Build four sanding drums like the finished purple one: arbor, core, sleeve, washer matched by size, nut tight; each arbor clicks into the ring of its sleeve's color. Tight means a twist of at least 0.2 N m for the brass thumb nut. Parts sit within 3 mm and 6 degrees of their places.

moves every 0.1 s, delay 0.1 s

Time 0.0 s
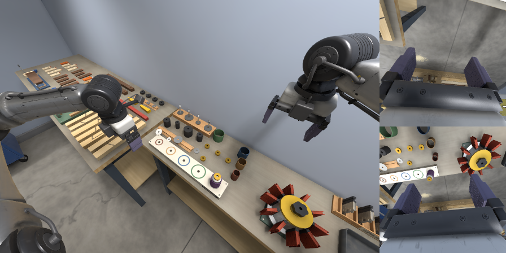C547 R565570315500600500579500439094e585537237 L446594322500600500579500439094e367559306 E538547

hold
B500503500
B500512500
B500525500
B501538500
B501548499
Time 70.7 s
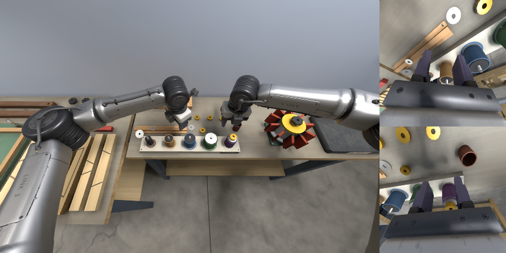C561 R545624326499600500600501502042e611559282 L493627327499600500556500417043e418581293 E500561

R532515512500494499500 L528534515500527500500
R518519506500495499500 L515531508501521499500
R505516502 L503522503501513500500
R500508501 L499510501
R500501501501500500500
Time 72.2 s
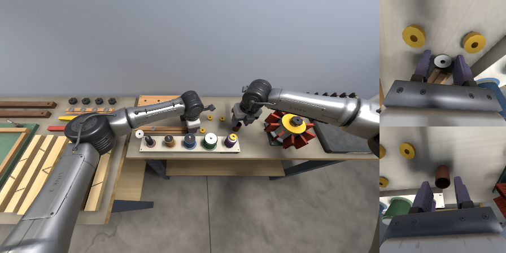C561 R555632330500600500600500509042e615563280 L501647331500600500526500403041e429590294 E500561

hold
hold
hold
L498494498500497500500
L495482495500492500500
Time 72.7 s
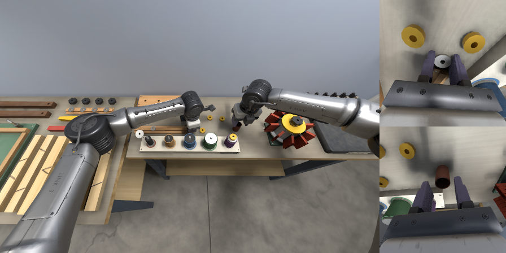C561 R555632330500600500600500509042e615563280 L501646331500600500528500404030e428590294 E500561

L488472489500485500490
L479468480500479500500
L473467473500475500500
L471467471500474500500
L471467471499474500500e464485491
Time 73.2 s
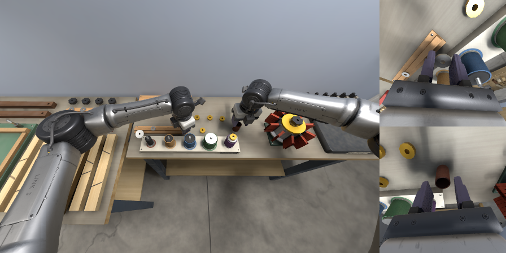C561 R554632330500600500600500509042e615563280 L490629320500600501562501422029e413584291 E500561

L471467471499474500500
L475475475499477501500
L482489482499482501500
L490500489499488500500
L496505495
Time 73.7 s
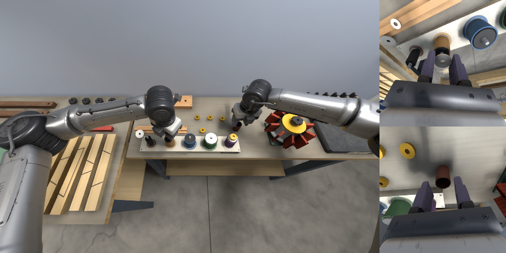C561 R555631330500600500600500509042e615563280 L478619308500600500586500450029e400579287 E500561

L499505499500499500500
hold
hold
hold
L500507500
L500513500
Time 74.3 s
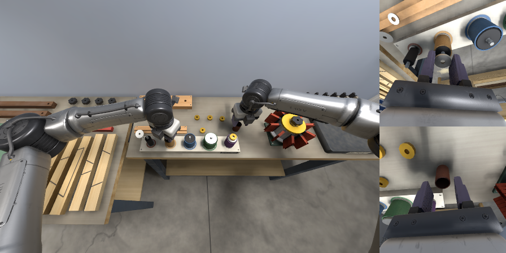C561 R555631330500600500600500509042e615563280 L478621308500600500587500450029e400581286 E500561

L500510500
hold
L500500500
hold
R500502500 L500501500
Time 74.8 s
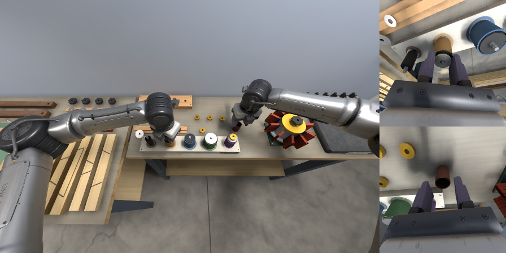C561 R555631330500600500600500509042e615563280 L478624308500600500587500450029e400582286 E500561

R500510500 L500504500
R500519500 L500507500
R500521500e496506503 L500506499
R500519500500500500483e497507503 L500502500500500500510
R500510500e499506501 L500501500500500500508
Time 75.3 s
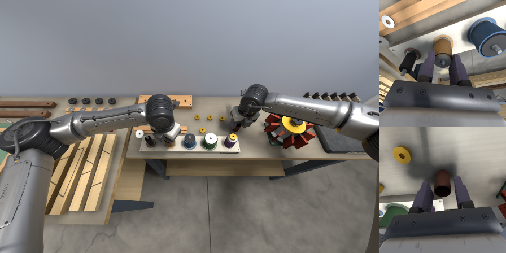C561 R555638330500600500600500509042e614566281 L478626308500600500587500450029e400583286 E500561

R500504499e500502500
hold
L500500500
hold
hold
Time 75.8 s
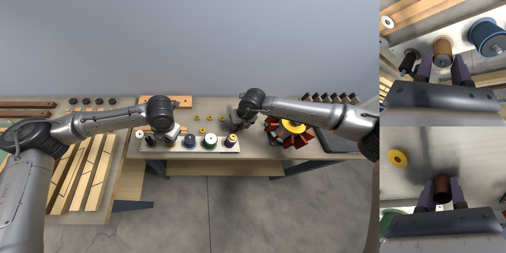C561 R555641330500600500600500509029e614567281 L478627308500600500587500450037e400584286 E500561

hold
R500498500 L499498500500500500512
R499486500 L496489501500499500500
R496473500 L490480502500497500500
R483463497 L474482505500494500500
R469461493 L457490507500492500500
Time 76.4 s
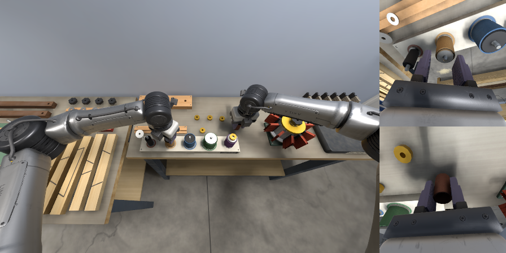C561 R553633330500600500600500509029e614563281 L475621308500600500588500453050e395580284 E500561

R454470490e475481515 L443494508500491500500
R445483488 L437493510500490500500e455491468
R440490487 L434492511500490500500e457489465
R440492487 L433492510500489501500e461490464
R440493487 L434493510500489501500e467493465
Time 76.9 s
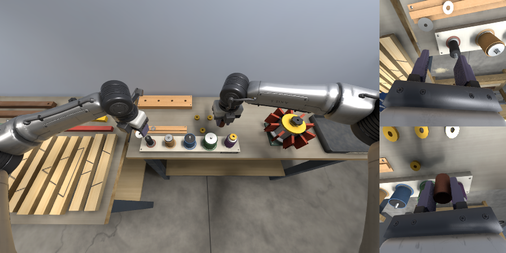C561 R526621324501600500600499509029e596556290 L443617313500600500595500470049e373576266 E500561

R441493487 L435493511500489500500e472493467
R441492488 L434493511500489500500
R440493487 L434493510500489500500
R440492487 L437492510500490501500
R441493487 L441494509500490501500
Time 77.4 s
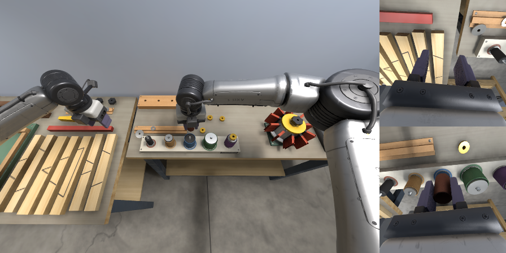C561 R494617316501600500600499509029e568554297 L407613318500600500600500490049e360573250 E500561

R442493487 L454495507501492500500
R442493487 L468497505501495500500
R447493488e450496495 L484499503
R456496491 L496499501500499501500
R472504495
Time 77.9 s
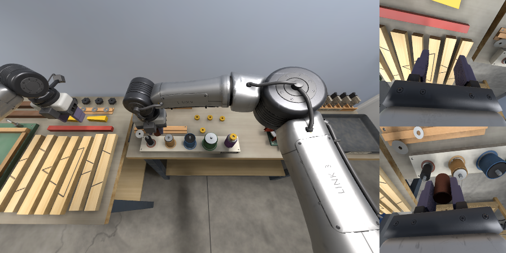C561 R463613309501600500600499509029e541554296 L388611321500600500600500500049e358572246 E500561

R485511497
R494509498 L501501500
hold
hold
hold
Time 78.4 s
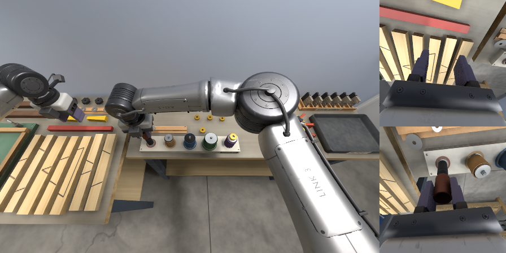C561 R457616308500600500600500509029e537556295 L389611321499600500600501501049e358572246 E500561

hold
R500508500
R500516501
R500517500
R500513500
R500507500
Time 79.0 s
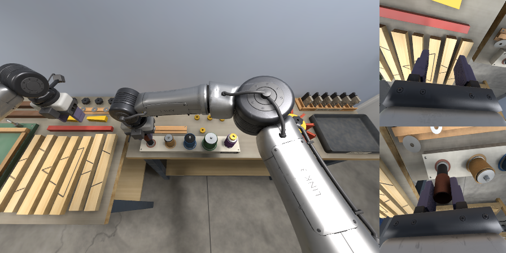C561 R457621308500600500600500509029e536559296 L389611321499600500600501501049e358572246 E500561

hold
hold
R500512500
R500524500
R500526499
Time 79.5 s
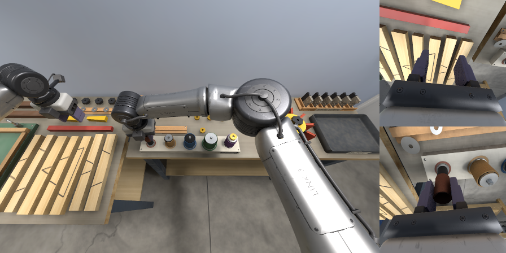C561 R457626308500600500600500509029e536563296 L389611321499600500600501501049e358572246 E500561

R500519500500500501510
R501511501500500500508
R501503501500500500500
hold
hold
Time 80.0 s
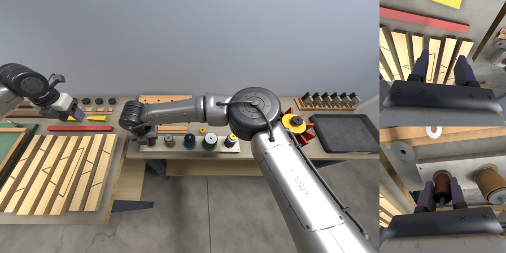C561 R457633308500600500600500509033e536566296 L389611321499600500600501501049e358572246 E500561

hold
R499497499
R499485500501500500500
R499471501502499500514
R495462506506498499500
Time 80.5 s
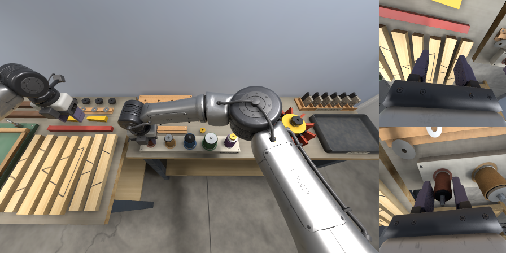C561 R457629308500600501600500510037e536562296 L389611321499600500600501501049e358572246 E500561

R489464512510496498500
R479489518513495499500
R472519524513496499500
R470536526513496499500
R472539524512496500500
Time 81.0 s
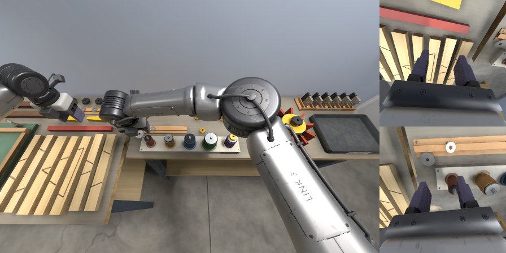C561 R447624317501598521599495516051e523561291 L389611321499600500600501501049e358572246 E500561

R481534516510496500500
R491527508508497500500
R498516503
R500506501
R500501501501500500500
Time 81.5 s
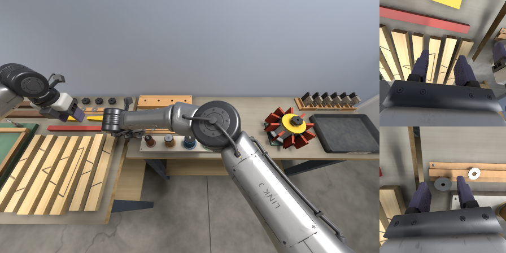C561 R440637323500594534598493520051e516568288 L389611321499600500600501501049e358572246 E500561

hold
hold
R500507501500501501500
R500514502500502501500
R500516501e498517499
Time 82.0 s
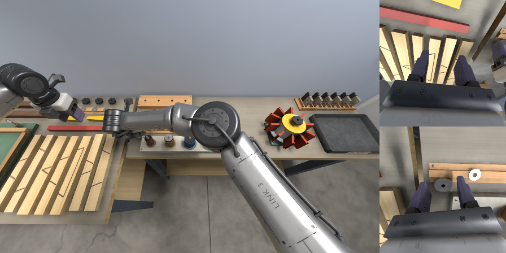C561 R440639323500594534598493519051e515570288 L389611321499600500600500501049e358572246 E500561

R500513500e501515499
R500507500e500510500
Re500503500 Le500497500
hold
R500500500500500500479
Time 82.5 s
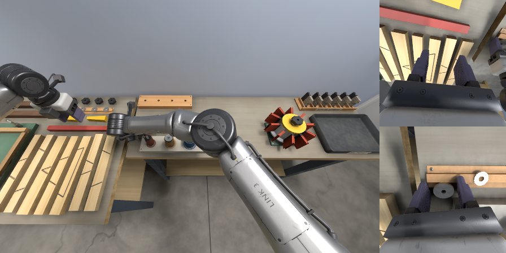C561 R440644323500594534598493518051e515575288 L389611321500600500600500501049e358571246 E500561

hold
hold
hold
hold
hold
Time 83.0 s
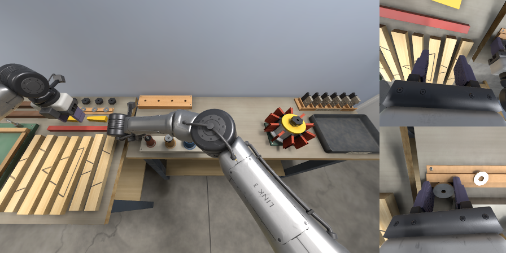C561 R440644323500594534598493518038e515575287 L389611321500600500600500501049e358571246 E500561

R500498500
R501487500499500500491
R503474499497500500500 L502501501
R509462498495500500500 L514505502500498500500
R517458496494500500500 L528510503500496500485
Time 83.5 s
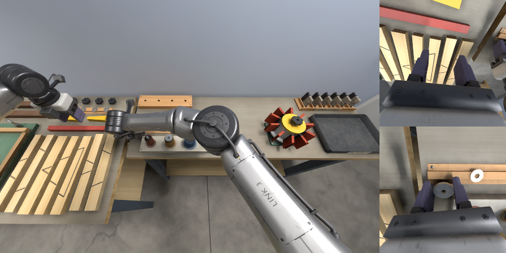C561 R441637323500595531598494519038e519569290 L390611321499600500600501501049e359572247 E500561

R528462494493500500500 L540515504500494500500
R537469492493500500500 L548518504500493500500
R544479490493500500500 L551520504500493500500
R549488489493500499500 L551520505500493499500
R550493489492500499500 L550520504500492499500e521510526
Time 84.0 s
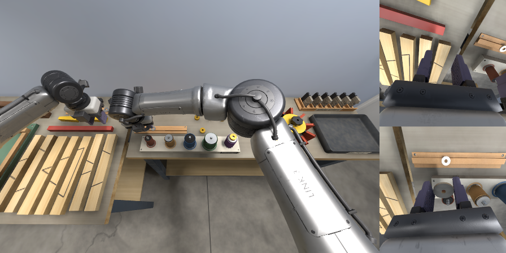C561 R459620319500598520598496519038e541558296 L413620324499600500599501513034e367577259 E500561

R550495489492500500500 L550519504500492500500e524510527
R550496489493500500500 L551518505500493500500e526510527
R550496489493501500500 L551519505500493500500
R549496489493501500500 L550519504500493500500
R546497489493500500500 L548519504500493499500
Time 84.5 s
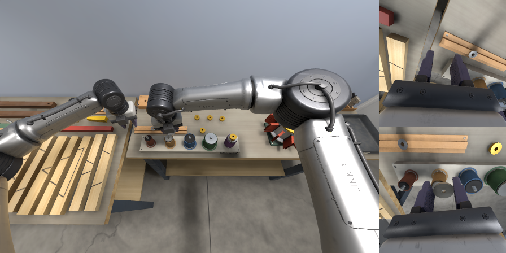C561 R486617313500600507598499519038e568556298 L440631326499600500596501527034e381583274 E500561

R535504492494500500500 L538515503500494499500
R522510495496500499500 L526510502500496500500
R509511497498500499500 L512505501
R502508499
R500505500 L500500500
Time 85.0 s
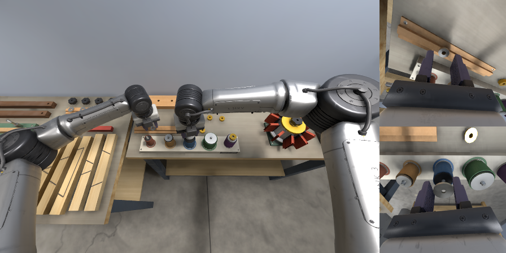C561 R499620310500600500598500520038e578558296 L456637328499600500594501534034e390587279 E500561

hold
hold
hold
L500507500
L500514501
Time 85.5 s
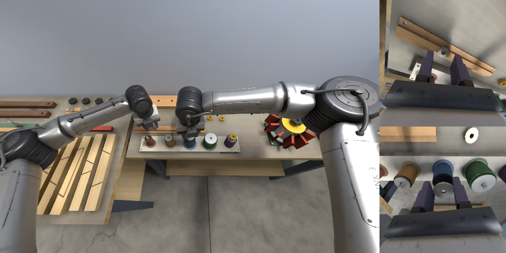C561 R499621310500600500598500519038e578559296 L456637328500600500594500534034e390588279 E500561

L501516500
L501513500
L500507501
hold
L499500500
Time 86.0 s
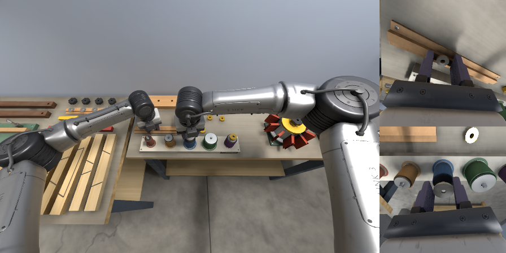C561 R499621310500600500598500519038e578559296 L456643328500600500594500534034e391591279 E500561

L500500499500499500479
hold
L500500500
Le500497501
hold
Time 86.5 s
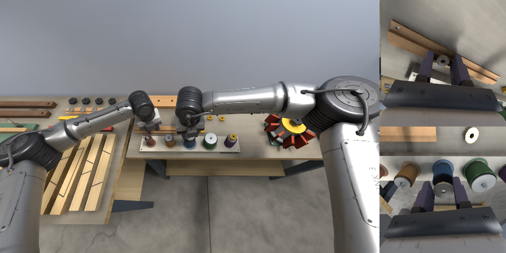C561 R499621310500600500598500519038e578559296 L456643328500600500594500535030e391590279 E500561

hold
hold
hold
L500498500
L500485498500500500504
L500470494
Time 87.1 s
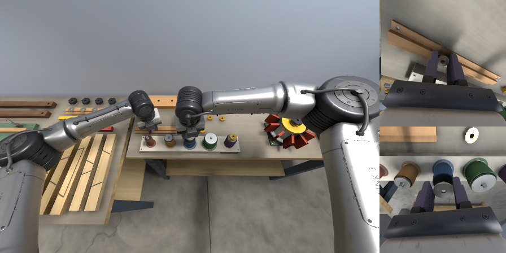C561 R499621310500600500598500519038e578559296 L456642328500600500594500535020e390589279 E500561

L501460483
L502457472
L501458466e486479494
R500500500 L501463465
L501481472
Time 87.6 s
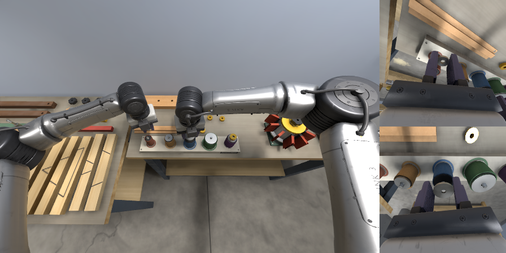C561 R499621310500600500598500519038e578559296 L456621315500600501594500535020e384579276 E500561

L502500480
L501508489
L500508496
hold
hold
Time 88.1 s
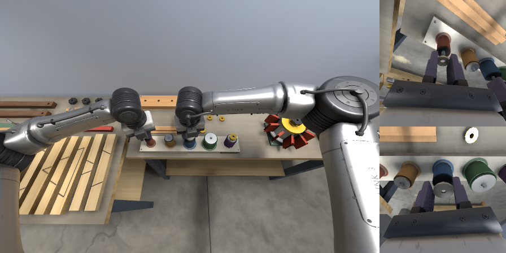C561 R499621310500600500598500519038e578559296 L457621308500600500594500535020e382581275 E500561

hold
R500507500 L501507500
R500513499 L502513500
R500510499 L501510500
L500504500
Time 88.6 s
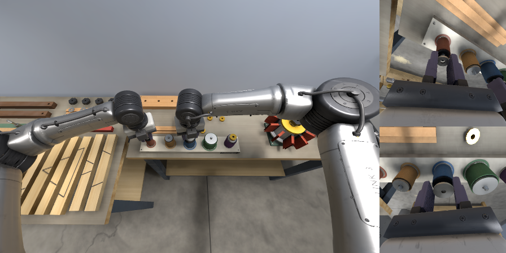C561 R499624310500600500598500519038e578561297 L457624308500600500594501535020e383582275 E500561

hold
hold
R500504500 L500504500
R500508500500500500510 L500507500500500500510
R500507500500500500508 L500506500
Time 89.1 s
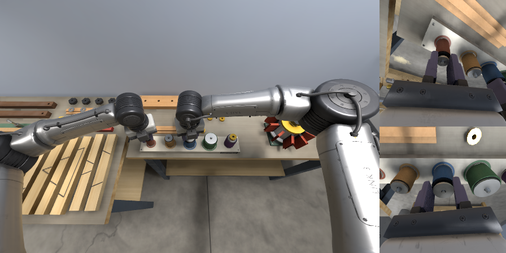C561 R499626310500600500598500519038e578562297 L457626308500600500594501535020e383583275 E500561

hold
R500500500
hold
hold
R500498500500500500505
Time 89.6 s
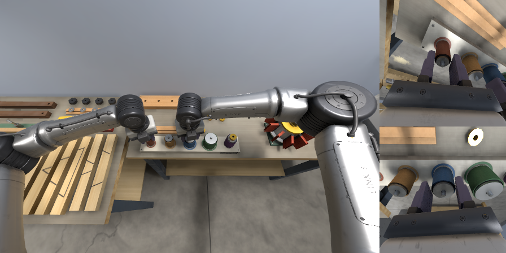C561 R499627310500600500598500519046e578562297 L457627308500600500594500535030e383584275 E500561

R504489501
R510480502500501500500 L500498500
R525482505500503500500 L503487501500499500500
R540489507500504500500e537490488 L507477502500497500500
R550492509500504500500 L520481506500495500500
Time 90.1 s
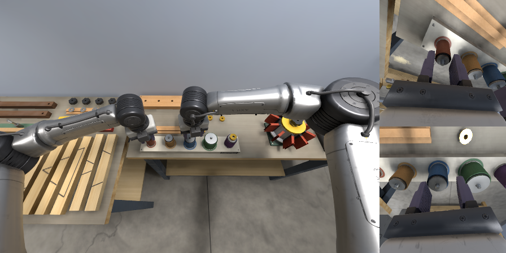C561 R507620312500600500599500517051e588558294 L458623308500600500593500536030e384581276 E500561

R553492509500504500500 L534491510500493500500e530494522
R555492510500504500500 L544498513500492500500
R555492510500504500500 L548503515500492500500
R554492509499505500500 L548506515500492500500
R554492509500505500500 L548506515501491500500
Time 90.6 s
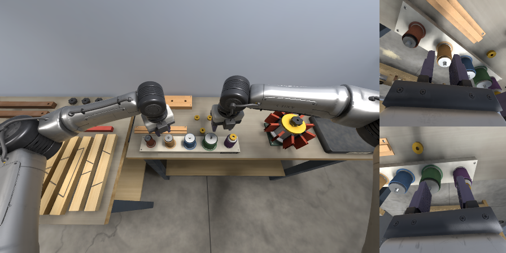C561 R539615317499600500600501508051e611556282 L481620316499600500587501550030e404581289 E500561

R554492510500504499500e533497474 L548506515501491500500
R552492510500504499500e527496476 L548506515500492500500
R542494508500504500500e521498480 L547509514500492499500
R530496505 L545514514501491499500
R515498502500501500500 L536525511501491500500
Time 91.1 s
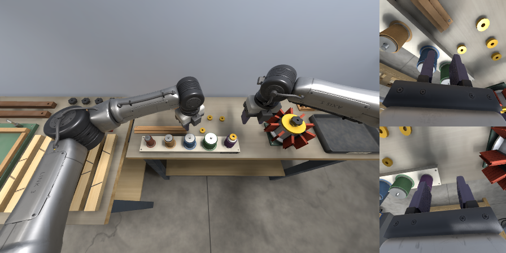C561 R562611322500600500600500501051e625555270 L504624323500600500578500562030e430584295 E500561

L527534508500492500500
R499500500 L514533505500494500500e518514498
L505525502501496500500
L500514502
hold
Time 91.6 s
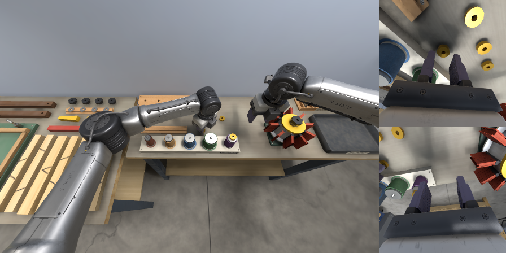C561 R564611322500600500600500501051e626555270 L514639326499600500571501571030e439590295 E500561

L500500500500500499500
hold
L499501500
L500507500
L500514500
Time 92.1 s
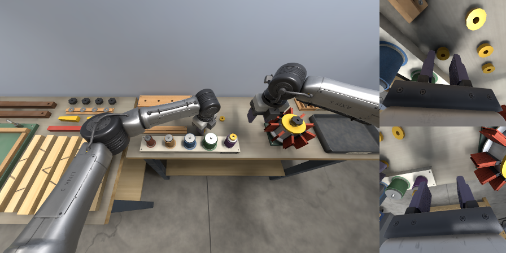C561 R564611322500600500600500501051e626555270 L514639326500600500570500571030e439591294 E500561

L500515499
L500513499500500500489
L500508500
hold
hold
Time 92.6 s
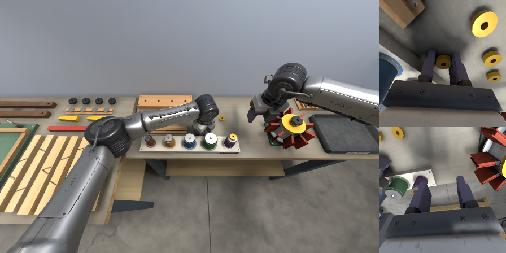C561 R564611322500600500600500501051e626555270 L514645326500600500570500571026e439594294 E500561

L500498500
L499486500500499500493
L497471499500497500500
L489460495500496500500e485479505
R499501501500502500500 L480457490500495500500
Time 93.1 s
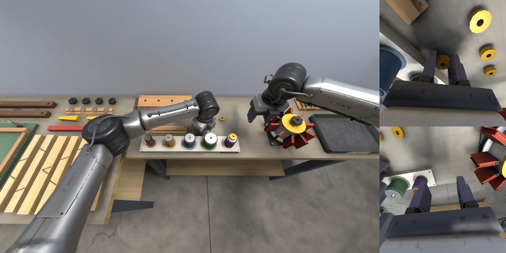C561 R564611322500600500600500501051e626556270 L513637326500600500568500573026e436589295 E500561

R493508506500514500500 L469462485499495501500
R486516512500527500488 L461469481499495501500
R481521515500536500500 L457475479500495500500
R479524517500541500500 L455478479500495500500
R479524518500543500500e477507520 L456480479499495500500e456490488
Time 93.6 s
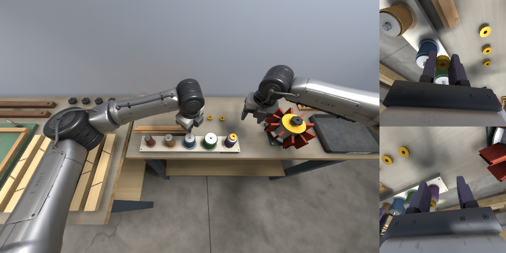C561 R558618327500600500591500459045e619559277 L495619316500600501562499579026e415582292 E500561

R479524518500543500500e476507520 L459484480499495500500e459490487
R479524518500543500500e476510518 L469499485499496501500
R480525517500544500500e476514517 L480513490499497501500
R480524518501544500500e475512516 L491515494500498500500
R480523518501542500500 L497510498
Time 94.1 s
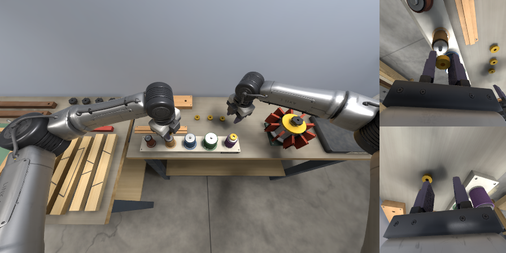C561 R546632337500600499533500405039e605565287 L478618308499600500556500583026e400582286 E500561

R482519515500536500500
R487515511500528500500 L500501501
R493508506501515500500
hold
hold
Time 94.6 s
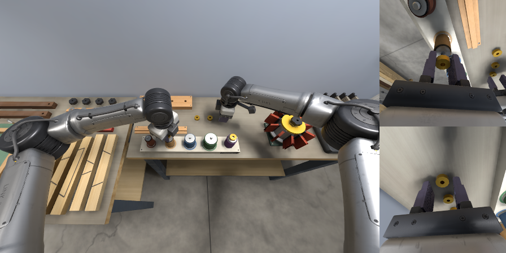C561 R539640343500600500483500401039e597569291 L478620308500600500555500583026e400583286 E500561

R501500500500500500500
hold
R500504500
R499511500
R499515500
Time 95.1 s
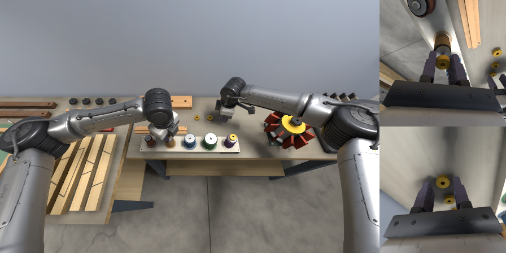C561 R539642343500600500483500401039e597571291 L478620308500600500555500583026e400583286 E500561

R500514500
R500510500
hold
hold
R500500501500500500481
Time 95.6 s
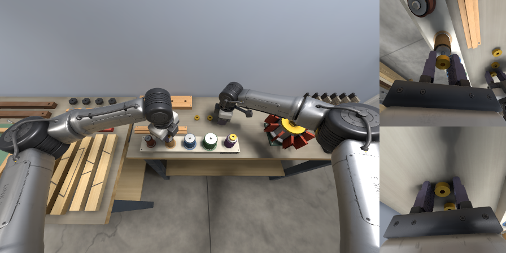C561 R539647343500600500483500401039e596573291 L478620308500600500555500583026e400583286 E500561

hold
R500500500
hold
hold
hold
